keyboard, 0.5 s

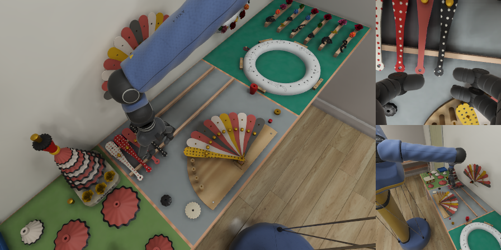R -172 745 344, 2 100 2, 64 -3 77, 40, tips 0 -32 159, 15 30 160, -15 30 161. Base. Camera 1590, -6 86 51, 100 8 0

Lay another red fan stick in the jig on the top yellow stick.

> a74 f38 w24 k1 e6 j1
